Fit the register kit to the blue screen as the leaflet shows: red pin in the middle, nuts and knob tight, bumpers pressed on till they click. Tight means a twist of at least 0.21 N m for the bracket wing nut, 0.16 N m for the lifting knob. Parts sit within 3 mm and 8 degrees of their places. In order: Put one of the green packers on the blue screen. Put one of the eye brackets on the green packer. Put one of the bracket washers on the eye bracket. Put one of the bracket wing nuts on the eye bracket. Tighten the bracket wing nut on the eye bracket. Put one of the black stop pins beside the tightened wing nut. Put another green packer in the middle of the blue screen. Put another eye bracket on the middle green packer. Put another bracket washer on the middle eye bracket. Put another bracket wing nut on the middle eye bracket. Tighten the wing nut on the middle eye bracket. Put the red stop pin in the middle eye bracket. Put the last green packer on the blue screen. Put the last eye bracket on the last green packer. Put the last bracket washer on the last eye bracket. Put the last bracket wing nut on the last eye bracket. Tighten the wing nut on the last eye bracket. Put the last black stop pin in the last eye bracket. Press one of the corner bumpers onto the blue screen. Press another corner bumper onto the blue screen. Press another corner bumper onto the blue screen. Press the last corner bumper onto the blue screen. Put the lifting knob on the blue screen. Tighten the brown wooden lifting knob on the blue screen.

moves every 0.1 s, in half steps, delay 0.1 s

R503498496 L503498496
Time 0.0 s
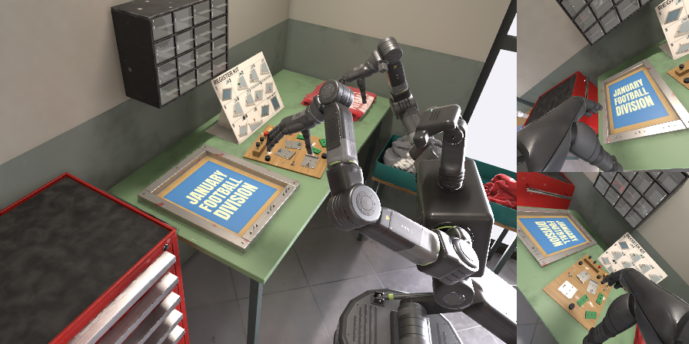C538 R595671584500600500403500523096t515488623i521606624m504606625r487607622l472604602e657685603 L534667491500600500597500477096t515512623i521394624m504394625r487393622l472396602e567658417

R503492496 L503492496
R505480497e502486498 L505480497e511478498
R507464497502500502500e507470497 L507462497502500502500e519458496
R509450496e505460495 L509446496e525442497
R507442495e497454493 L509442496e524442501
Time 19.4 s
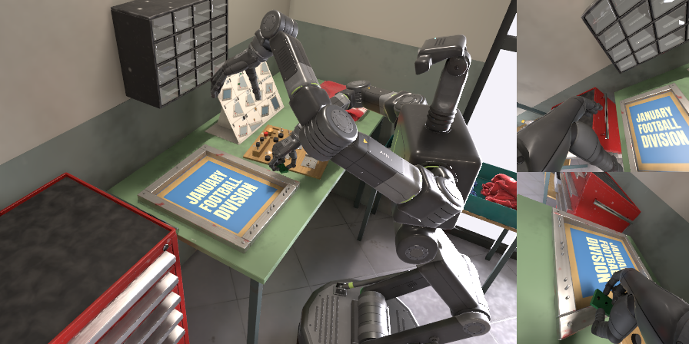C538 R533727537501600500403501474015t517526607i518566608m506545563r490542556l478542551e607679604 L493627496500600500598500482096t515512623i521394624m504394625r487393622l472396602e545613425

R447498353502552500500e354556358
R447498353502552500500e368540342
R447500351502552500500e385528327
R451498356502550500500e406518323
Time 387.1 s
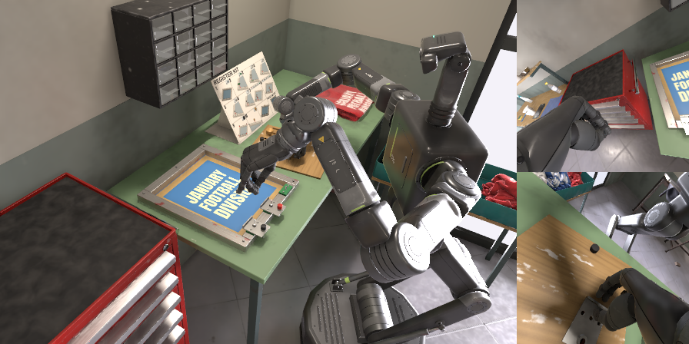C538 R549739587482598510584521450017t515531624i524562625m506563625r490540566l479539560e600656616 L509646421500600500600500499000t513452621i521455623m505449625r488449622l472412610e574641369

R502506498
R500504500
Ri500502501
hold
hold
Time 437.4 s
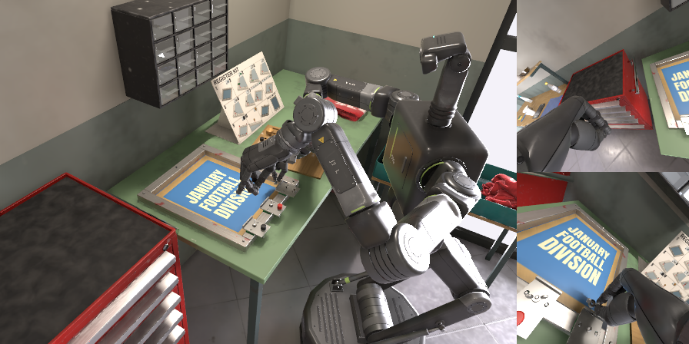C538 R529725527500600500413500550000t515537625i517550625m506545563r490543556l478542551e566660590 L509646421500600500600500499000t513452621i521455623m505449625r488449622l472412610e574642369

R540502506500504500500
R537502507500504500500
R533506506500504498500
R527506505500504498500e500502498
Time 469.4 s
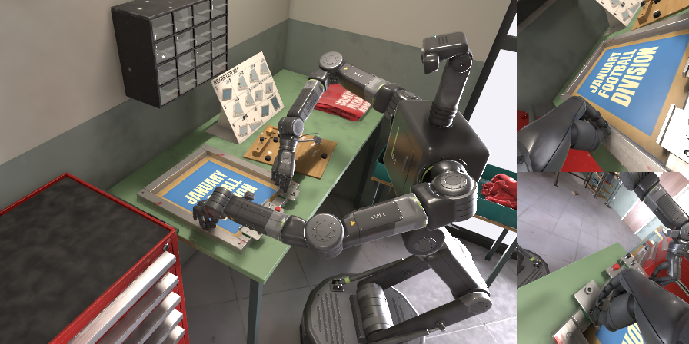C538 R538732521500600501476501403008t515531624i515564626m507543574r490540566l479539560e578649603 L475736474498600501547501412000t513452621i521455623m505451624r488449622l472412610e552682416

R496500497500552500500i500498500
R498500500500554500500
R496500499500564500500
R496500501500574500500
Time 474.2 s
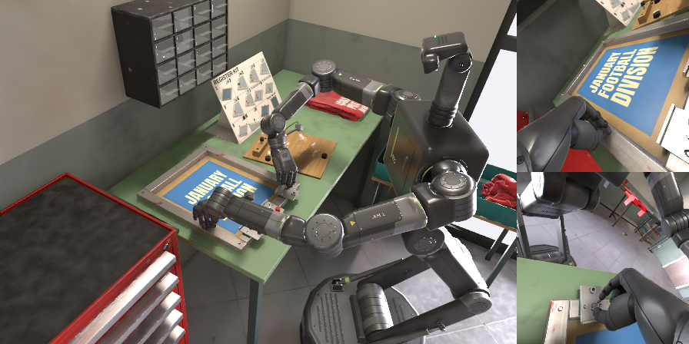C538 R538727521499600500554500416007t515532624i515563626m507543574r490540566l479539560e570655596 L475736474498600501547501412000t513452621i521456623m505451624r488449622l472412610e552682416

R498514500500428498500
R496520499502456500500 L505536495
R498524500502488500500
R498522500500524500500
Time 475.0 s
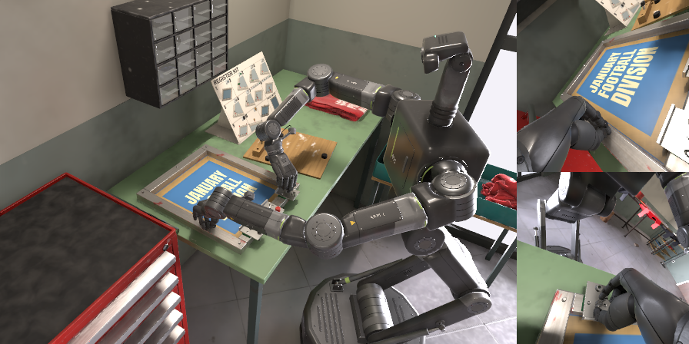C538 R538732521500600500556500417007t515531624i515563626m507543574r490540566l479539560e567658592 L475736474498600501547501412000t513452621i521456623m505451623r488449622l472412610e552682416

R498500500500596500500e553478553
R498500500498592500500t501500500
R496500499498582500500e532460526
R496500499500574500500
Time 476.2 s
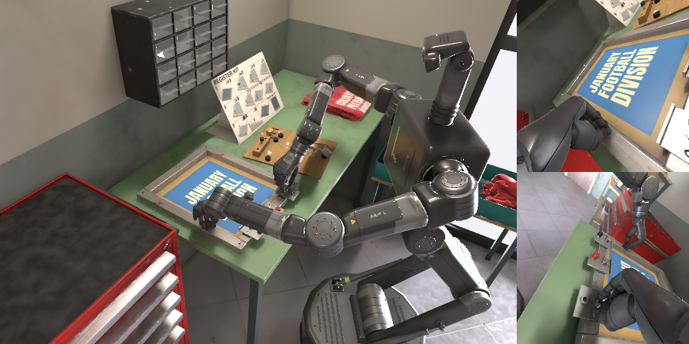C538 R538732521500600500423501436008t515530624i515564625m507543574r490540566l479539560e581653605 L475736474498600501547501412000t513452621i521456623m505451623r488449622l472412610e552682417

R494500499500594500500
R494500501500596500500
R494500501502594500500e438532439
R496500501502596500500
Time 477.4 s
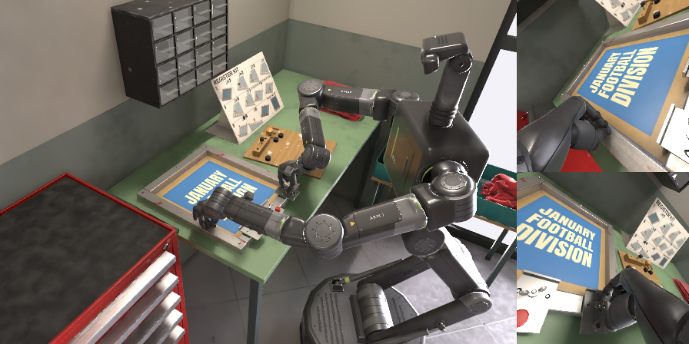C538 R538732521500600500438500579007t514530624i515562625m507543574r490540566l479539560e558666577 L475736474498600501547501411000t513452621i521456623m505451623r488449622l472412610e552682416

Rt501501500
R498498500500492498500i499500500e500488502
R498492500500478498500e500466508
R496486499500458500500e506450522
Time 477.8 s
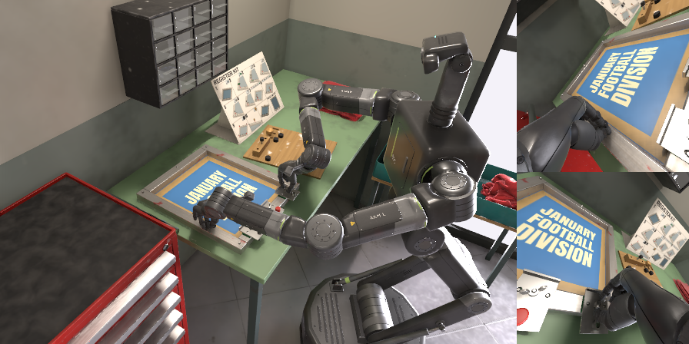C538 R538732521500600500436500577007t515531624i515562625m507543574r490540566l479539560e557666577 L475736474498600501547501412000t513452621i521456623m505451623r488449622l472412610e552682416

R496482501500438500500e519448540
R498482500500420500500e533458559
R498486502500410500500e550474577
R498490500498404500500i500501500e563476586
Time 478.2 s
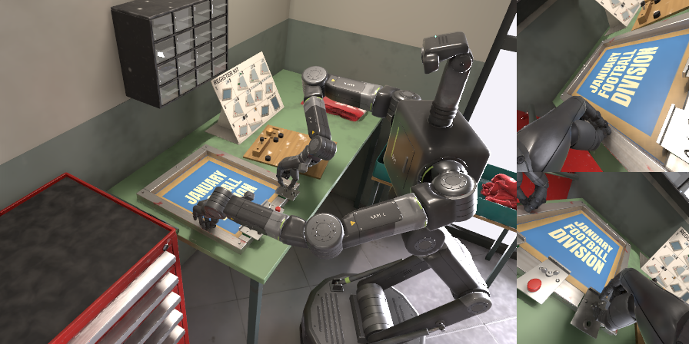C538 R538728521500600500410500543007t515531624i515562626m507543574r490540566l479539560e560657583 L475736474498600501547501412000t513452621i521456623m505451623r488449622l472412610e552682416

R496494501498402500500
R496498499500402500500
R498500500500402500500
R496500499498404500500e556468548
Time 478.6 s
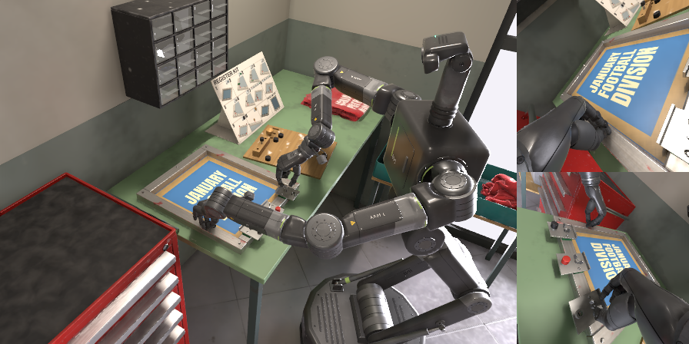C538 R538727521500600501402500480007t515531624i515563626m507543574r490540566l479539560e572653598 L475736474498600501547501412000t513452621i521456623m505451623r488449622l472412610e552682416

R496500499498402498500
R496500499498412500500
R494498499498432500500e503444494
R494500499498452500500 Le505512505
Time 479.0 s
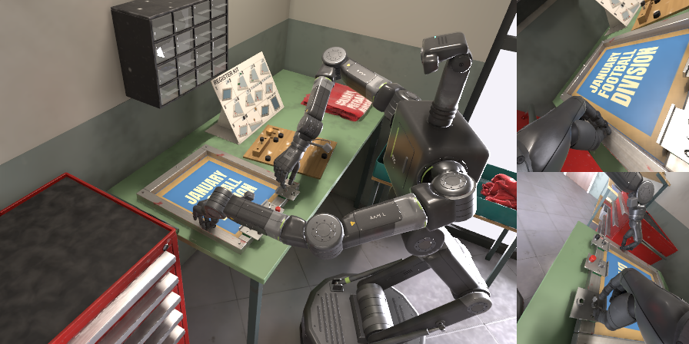C538 R538728521500600501431500428007t515531624i515563626m507543574r490540566l479539560e580646604 L475736474498600501547501412000t513452621i521456623m505451623r488449622l472412610e552683416

R494500497498458500500e480440468
R496502499500460498500e481450470
R492496500500460500500e491482486
R494500499500458500500e502532511
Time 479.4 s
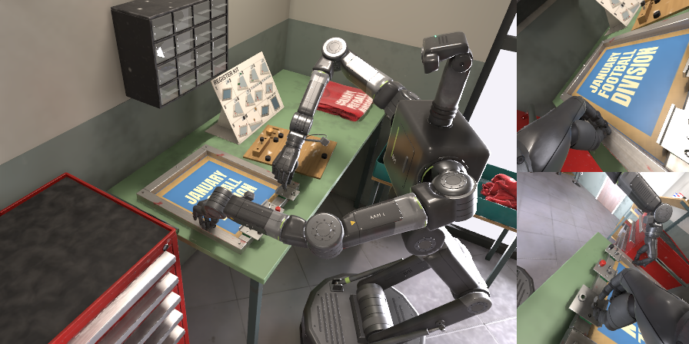C538 R538727521500600500453500412007t515531624i515563626m507543574r490540566l479539560e578635600 L475736474498600501547501412000t513452621i521456623m505451623r488449622l472412610e552682416

R496502499500454500500e507568526
R498502500500452500500e508576524 Le503512505
R498500500500444500500e498574510
R498502500500426498500
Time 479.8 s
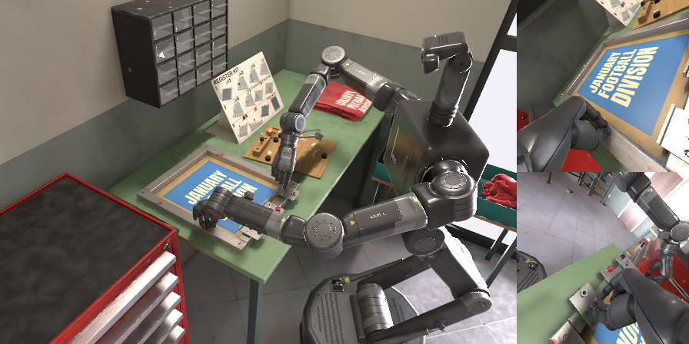C538 R538727521500600500482500402007t515531624i515563626m507543574r490540566l479539560e578644602 L475736474498600500547501412000t513452621i521456623m505451623r488449622l472412610e552682416

R496500499500412500500
R496500497500404500500i500499500
R496500497500402500500e447520447
R496500497500402498500
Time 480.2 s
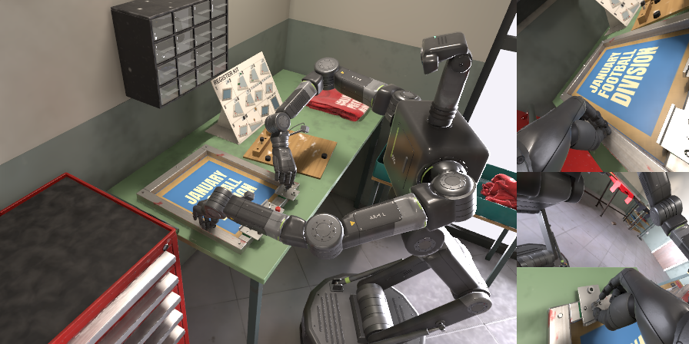C538 R538727521499600500538500407007t515531624i515563626m507543574r490540566l479539560e573654599 L475736474498600501547501412000t513452621i521456623m505451623r488449622l472412610e552682416

R496504497500410498500e447506437
R498514498500426498500
R496520499502452500500
R496524501502484500500
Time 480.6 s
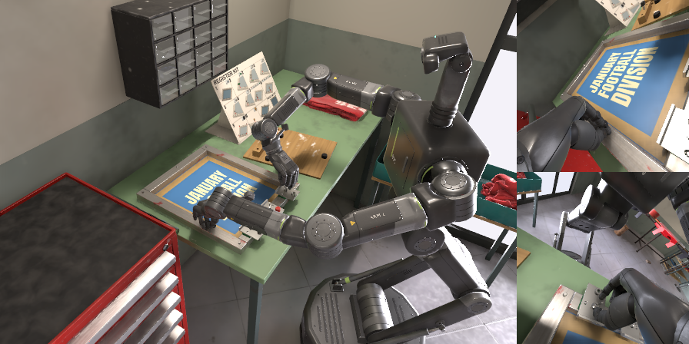C538 R538729521500600500581500441007t515531624i515563626m507543574r490540566l479539560e563656588 L475736474498600501547501412000t513452621i521456623m505451623r488449622l472412610e552682416

R498522502500520500500
R498514502500558500500e527500538
R498504502500582500500e542492555
R498498500500592500500
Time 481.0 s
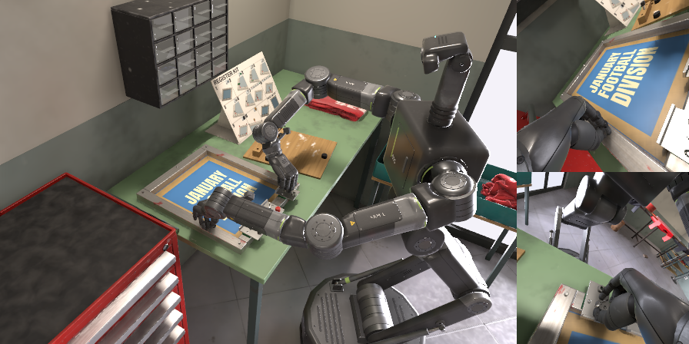C538 R538732521500600500569500427007t515531624i515563626m507543574r490540566l479539560e564658588 L475736474498600501547501412000t513452621i521456623m505451623r488449622l472412610e552682416

R498500500500594500500
R498500500500596500500e553478553
R498498500498592500500
R496498499498584502500
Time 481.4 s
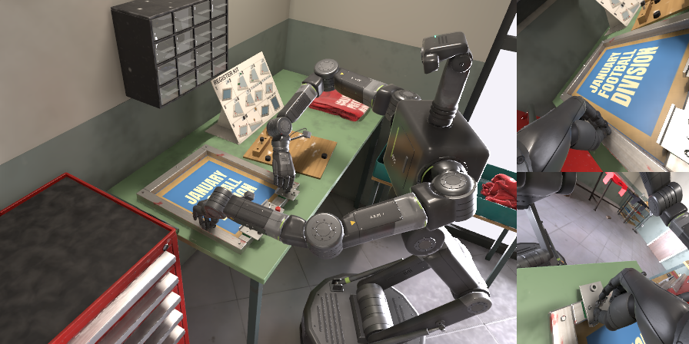C538 R538732521500600501513501401008t515531624i515563626m507543574r490540566l479539560e574656599 L475736474498600501547501412000t513452621i521456623m505451623r488449622l472412610e552682416

R496500499500576500500e518454512
R496500497500566500500i500499499
R496500497500558500500e506466501
R496500497500554500500i500498499
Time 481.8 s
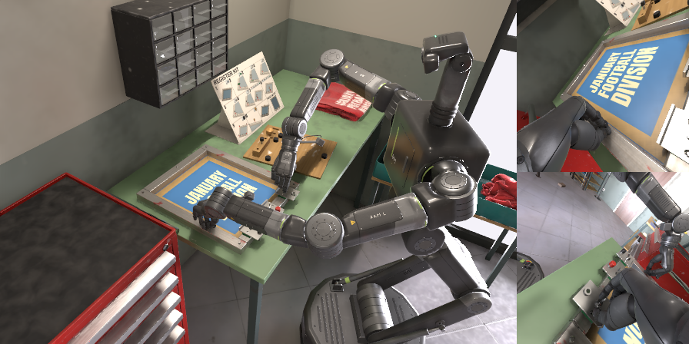C538 R538732521500600500466500406008t515531625i516563625m507543574r490540566l479539560e578647603 L475736474498600501547501412000t513452621i521456623m505451623r488449622l472412610e552682416

R498500500500556498500
R498500500500562498500t500501500i499499500
R496500499500570500500
R494500499500580502500
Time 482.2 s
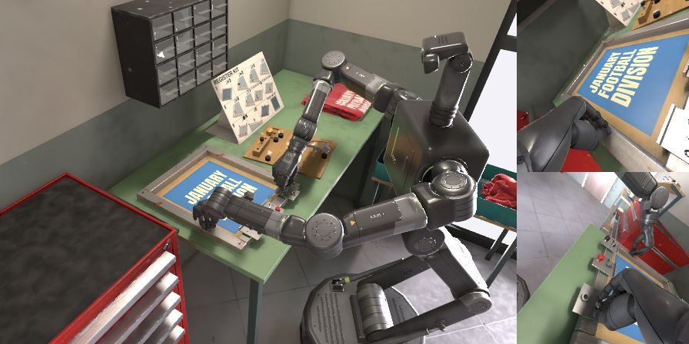C538 R538732521501600501434501425008t515530625i515563625m507543574r490540566l479539560e580650605 L475736474498600501547501412000t513452621i521456623m505451623r488449622l472412610e552682416

R494500499500590502500i500498500
R494500499500594502500e463538470
R494500499500594500500
R494500501500594500500
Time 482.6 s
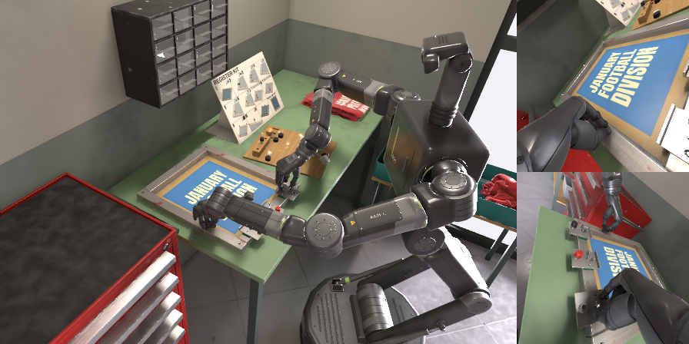C538 R538732521500600500404500474007t515531625i515563626m507543574r490540566l479539560e578660603 L475736474498600501547501412000t513452621i521456623m505451623r488449622l472412610e552682416

R496500501500596498500e438534431
R496502501502594498500
R496502499502596498500
R498502500502594498500e450526423
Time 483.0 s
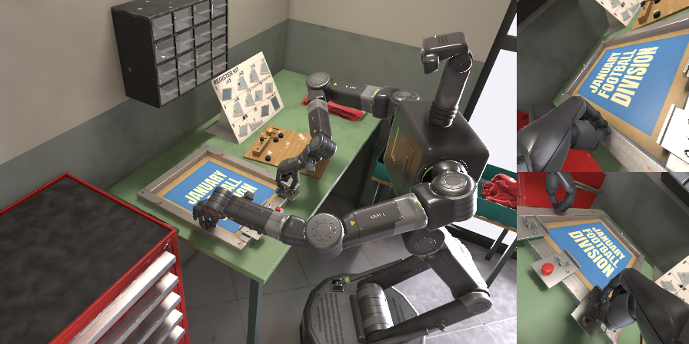C538 R538732521500600499406500535007t515531625i515562625m507543574r490540566l479539560e567666591 L475736474498600501547501412000t513452621i521456623m505451623r488449622l472412610e552682416

R498500500502592500500e450494423
R498500502502570500500i499500499e461476439
hold
R498500502
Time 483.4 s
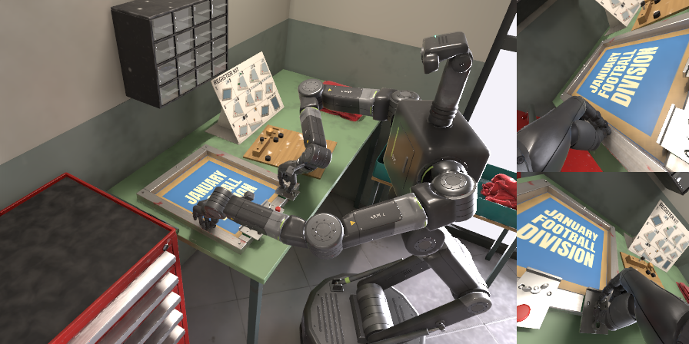C538 R538732521499600500437500578007t514531625i515562625m507543574r490540566l479539560e558667578 L475736474498600501547501412000t513452621i521456623m505451623r488449622l472412610e552682416

Rt501500499
Ri499500500
R498498500500496498500
R498494500500482500500
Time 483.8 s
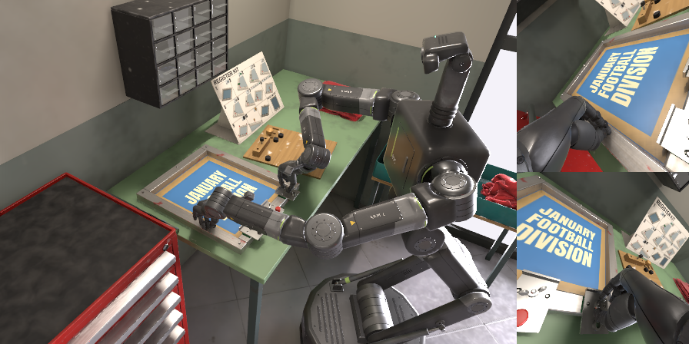C538 R538732521500600500438500578007t515531624i515562625m507543574r490540566l479539560e558666577 L475736474498600501547501412000t513452621i521456623m505451623r488449622l472412610e552682416

R498488500500464500500t501501500
R496482501500442500500i499500501
R496482501500424500500t500500501e530458555
R498484502500410500500e544454568
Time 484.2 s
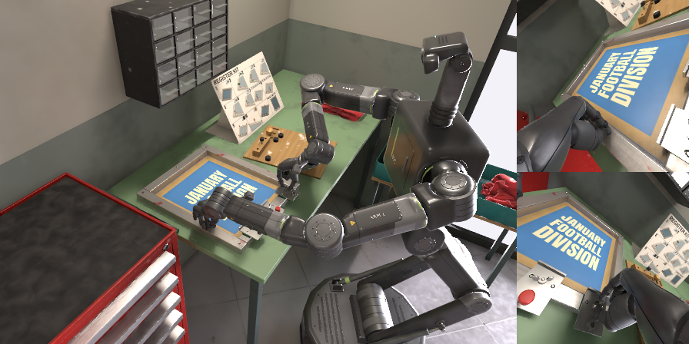C538 R538729521500600500419500558007t515531624i515563626m507543574r490540566l479539560e559663581 L475736474498600501547501412000t513452621i521456623m505451623r488449622l472412610e552682416

R498490500500404500500i500500499e555460574
R498494500500402500500e566470580
R498498500500402500500
R496500499498404500500
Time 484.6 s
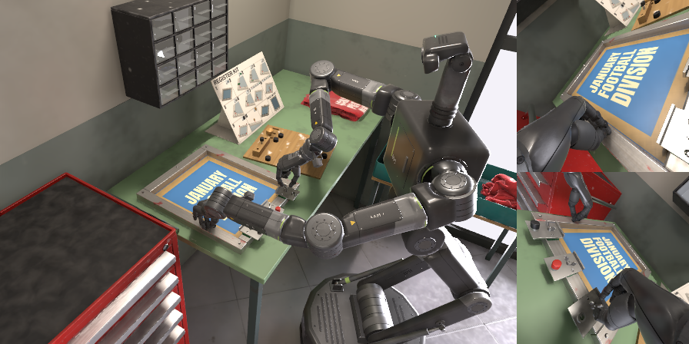C538 R538728521500600501400500500007t515531625i515562625m507543574r490540566l479539560e569655594 L475736474498600501547501412000t513452621i521456623m505451623r488449622l472412610e552682416

R496500499498402500500e560468550
R496500499498404498500
R496500499498410498500
R494498499498428500500
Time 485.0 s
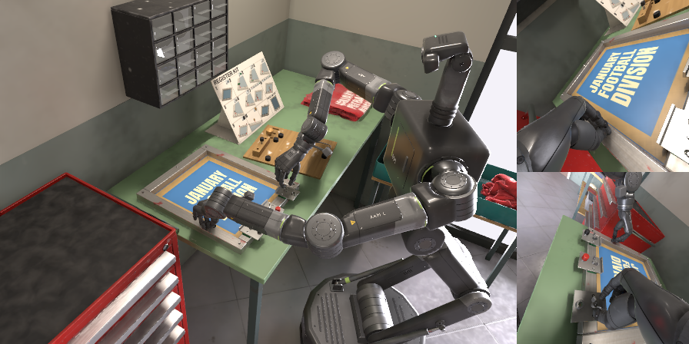C538 R538728521500600501420501440007t515531625i515562625m507543574r490540566l479539560e579650604 L475736474498600501547501412000t513452621i521456623m505451623r488449622l472412610e552682416

R494498497498446500500e491446482
R496500497498456500500e481434470
R494500499500458500500e480442468
R492500500500458500500e490484488
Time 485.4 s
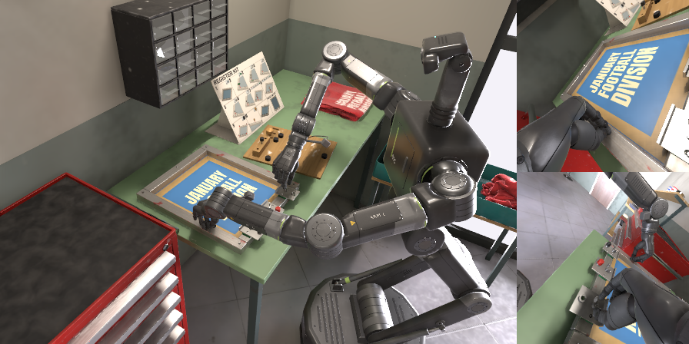C538 R538728521500600500447500415007t515531625i515562625m507543574r490540566l479539560e579639602 L475736474498600501547501412000t513452621i521456623m505451623r488449622l472412610e552682416

R494502501500456500500e502530511
R498502500500454498500e506562524
R498502500500450498500e508574522
R498498498500440500500e497572507
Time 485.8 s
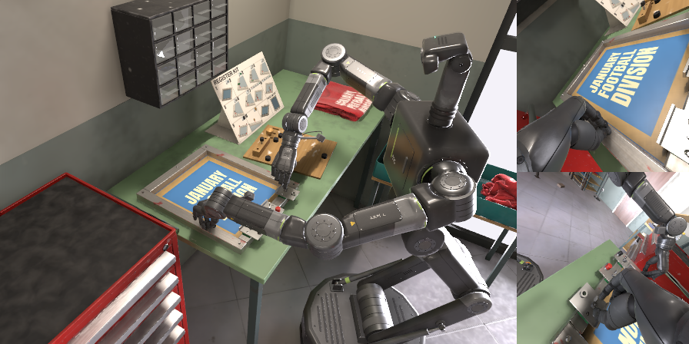C538 R538728521500600500474500403007t515531625i515562625m507543574r490540566l479539560e578641602 L475736474498600501547501412000t513452621i521456623m505451623r488449622l472412610e552683416

R498500500500424500500
R498502498500410500500
R496500497500404500500
R496500497500404500500e444520444
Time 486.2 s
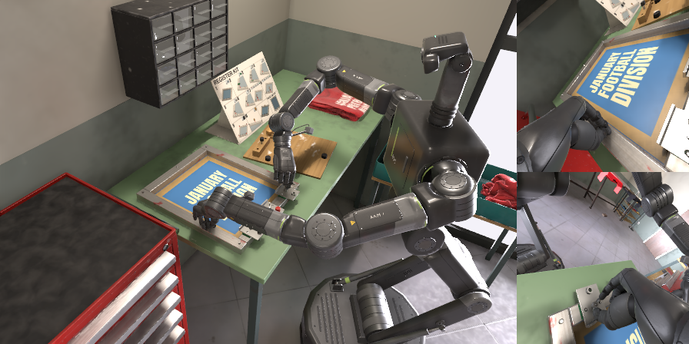C538 R538727521500600500524500403007t515531625i515563625m507543574r490540566l479539560e575653601 L475736474498600501547501412000t513452621i521456623m505451623r488449622l472412610e552682416

R496500499500402498500
R496504499500412498500e447506437
R496514497500426498500
R496520499500456500500
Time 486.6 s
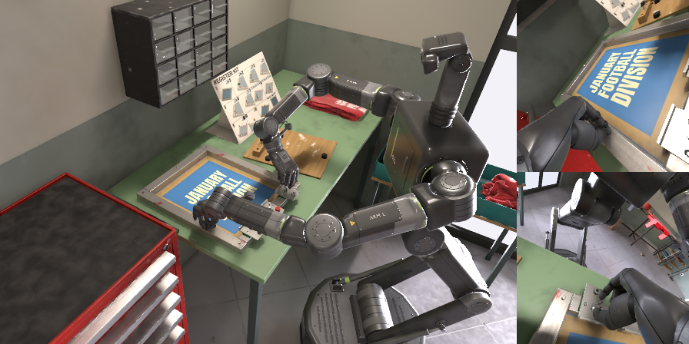C538 R538728521500600500576500434007t515531625i515563625m507543574r490540566l479539560e565657590 L475736474498600501547501412000t513452621i521456623m505451623r488449622l472412610e552682416

R496524499502488500500
R498520502502526500500
R498512500502560500500e532500543
R498504502500584500500e547492560
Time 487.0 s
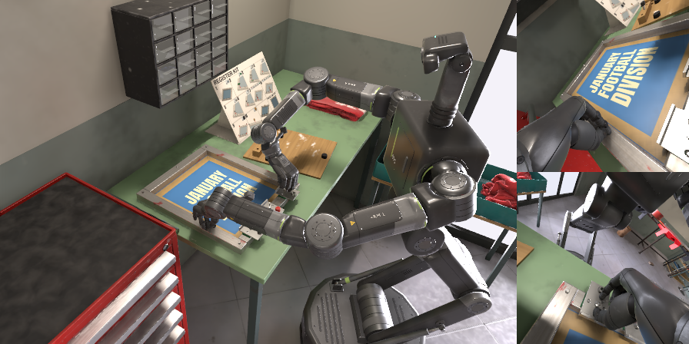C538 R538732521500600500577500436007t515531625i515563625m507543574r490540566l479539560e563659586 L475736474499600501547501412000t513452621i521456623m505451623r488449622l472412610e552682416

R498500500500592500500
R498500500500594500500
R498500500500594500500e553478553
R496500499498592500500t501501499
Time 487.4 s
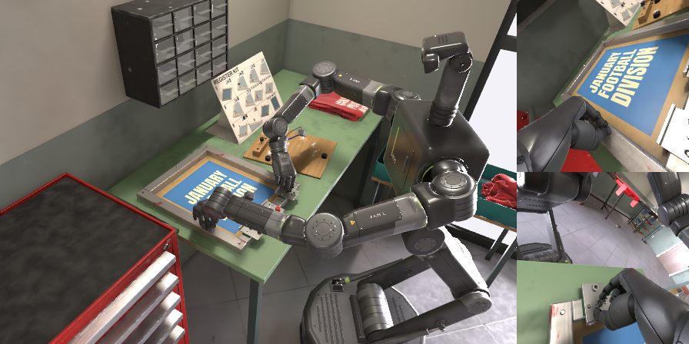C538 R538732521500600501528501404008t514530625i515563625m507543574r490540566l479539560e571657597 L475736474498600501547501412000t513452621i521456623m505451623r488449622l472412610e552682416

R496500499498584502500e532460526
R496500499500576502500i500499500
R496498499500566500500t501501500i500499501
R496498499500556500500e501454494
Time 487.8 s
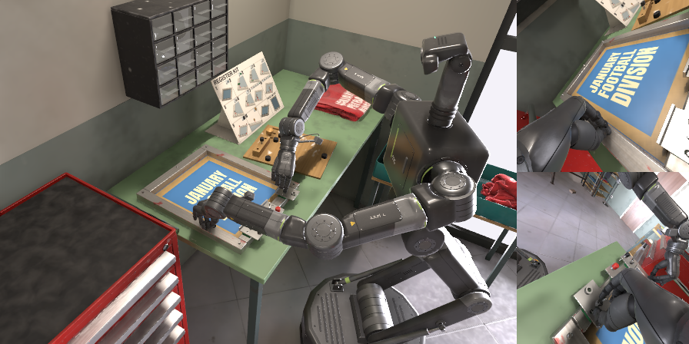C538 R538732521499600501474501403008t515531624i515564625m507543574r490540566l479539560e578650603 L475736474498600501547501412000t513452621i521456623m505451623r488449622l472412610e552683416

R498500498498550498500i500498500
R498502498500550498500
R498504498500560498500
R496502499500570500500
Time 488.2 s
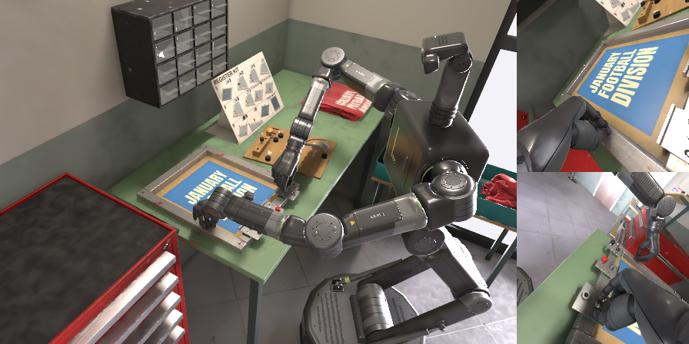C538 R538732521501600500444501417007t515531624i516563626m507543574r490540566l479539560e579645603 L475736474498600501547501412000t513452621i521456623m505451623r488449622l472412610e552682416

R494500499500582502500t501500500
R494498501500590502500e486550489
R494498499500594500500
R494500499500594500500i499498499
